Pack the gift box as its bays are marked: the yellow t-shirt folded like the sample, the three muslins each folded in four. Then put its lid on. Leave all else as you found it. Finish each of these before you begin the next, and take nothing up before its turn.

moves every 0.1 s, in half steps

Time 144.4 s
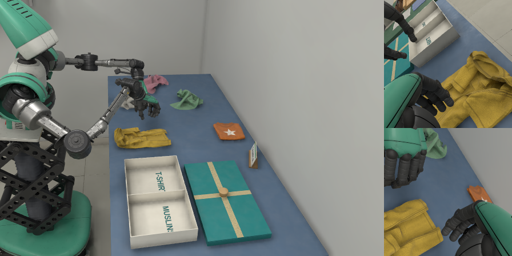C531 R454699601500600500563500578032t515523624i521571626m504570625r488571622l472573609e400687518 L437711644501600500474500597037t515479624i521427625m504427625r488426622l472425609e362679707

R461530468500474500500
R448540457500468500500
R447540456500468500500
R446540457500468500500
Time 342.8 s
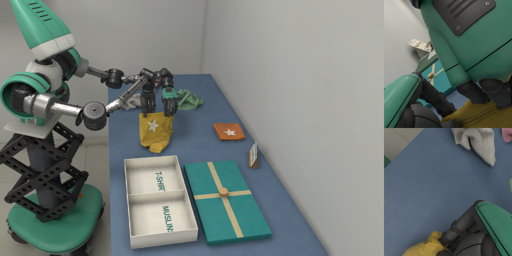C531 R450711625507592462481539590002t514533625i522550626m503550626r487548622l472549609e407677556 L478710629507593463481538591001t516465625i522448626m508449626r487453622l473451609e398698698

R506472458480500496500e505460487 L509474457480500496500
R505482473488500498500 L505484473
hold
R498500499 L500500500498500499500
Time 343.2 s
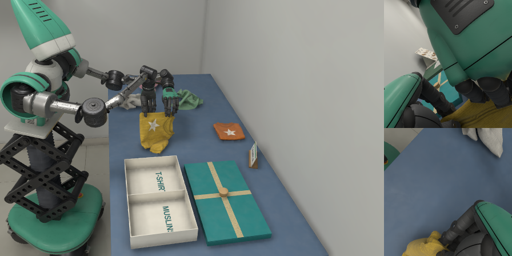C531 R451707618509588454482547586002t514532625i522550626m503550626r487548622l472549609e408672555 L479706623509589455482546587001t516465625i522448626m508449626r487453622l473451609e399699695

R497500501498500499500 L500500500
hold
hold
hold
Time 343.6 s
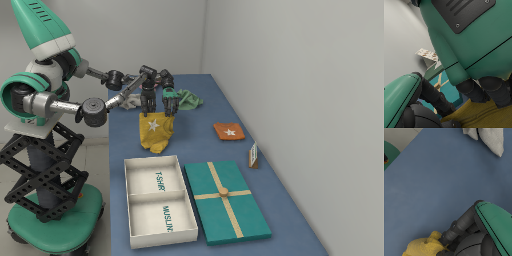C531 R451707618509588453482548586002t514532625i522550626m503550626r487548622l472549609e408672555 L479706623509588454482547587001t516465625i522448626m508449626r487453622l473451609e399699695

hold
R497500501
hold
hold
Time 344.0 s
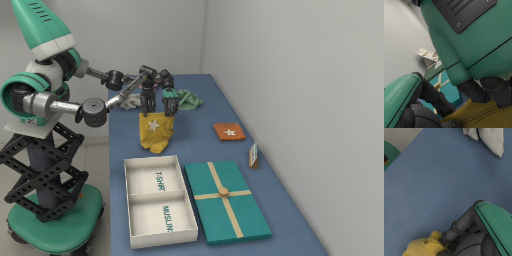C531 R451707618509588453482548586002t514532625i522550626m503550626r487548622l472549609e408672555 L479706623509588454482547587001t516465625i522448626m508449626r487453622l473451609e399699695

hold
hold
hold
hold
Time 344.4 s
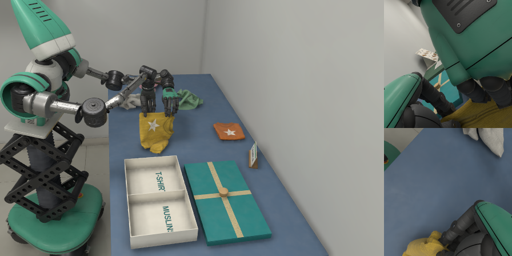C531 R451707618509588453482548586002t514532625i522550626m503550626r487548622l472549609e408672555 L479706623509588454482547587001t516465625i522448626m508449626r487453622l473451609e399699695

hold
hold
hold
hold
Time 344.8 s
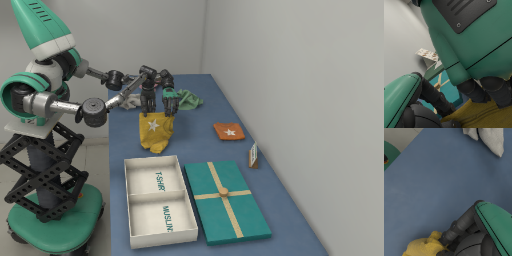C531 R451707618509588453482548586002t514532625i522550625m503550626r487548622l472549609e408672555 L479706623509588454482547587001t516465625i522448626m508449626r487453622l473451609e399699695

hold
hold
R498506508496500498500 L499506506496498498500
R497514514494500499500 L495514513492498498500
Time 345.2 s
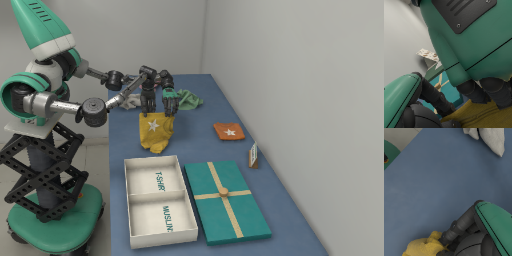C531 R451708619509588453482548586002t514532625i522550625m503550626r487548622l472549609e408672555 L479706623510588453482547586001t516465625i522448626m508449626r487453622l473451609e399699695

R497518519492500498500 L495522518490498497500
R497520519492500498500 L494520520490500497500
R496524520493500496500 L494524520492500498500
R494528524495500497500 L494528524494500499500
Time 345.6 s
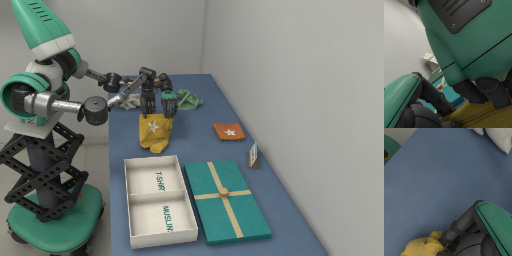C531 R450712622510585448483553583002t514532625i522550625m503549626r487548622l472549609e408673560 L478711627511585448483553583001t516465625i522448626m508449626r487453622l473451609e395704698

R493530526496500498500 L493532526
R494530528496500500500 L494530528496500500500
R494530528 L494530528
R494530528496500498500 L494530528496500498500
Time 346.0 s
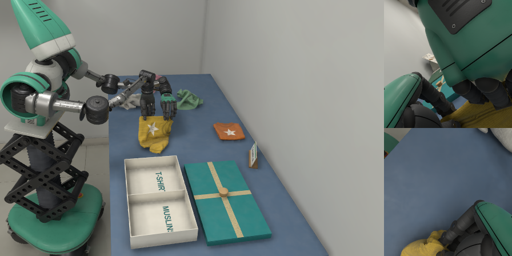C531 R449719629511583445483556581002t514532625i522550625m503549626r487548622l472549609e408675565 L477718633512583446483556581001t516465625i522448626m508449626r487453622l473451609e392707700

R493530526496500498500 L492530528496500498500
R492530528 L493530526
R493528526498500499500e498496521 L493530526
R495526527r500499500e499486520 L495528527
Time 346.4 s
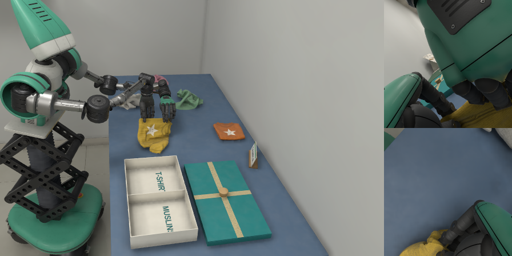C531 R448724633511582444483557581002t514532625i522550625m503549626r487548622l472549609e407676570 L475723637512582444483557580001t516465625i522448626m508449626r487453622l473451609e388710702

R495524527e499482520 L494526528
R492526528e498488521 L493526526
R493524526e497496523 L493524526
R495524527 L493524526
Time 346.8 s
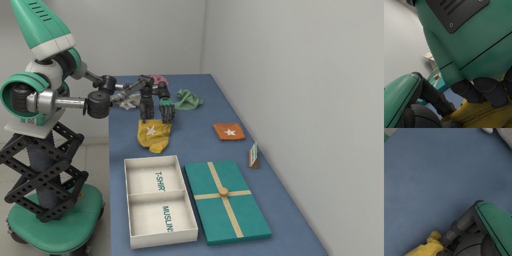C531 R446730639511582444484557580002t514532625i522550625m503549626r487548622l472549609e407674575 L474729644512582444483557580001t516465625i522448626m508449626r487453622l473451609e386711703

R495522527 L495520527
R494516528503500499500 L494516528502500501500
R492512528 L494512528
R493510526504500500500 L494512528504500502500
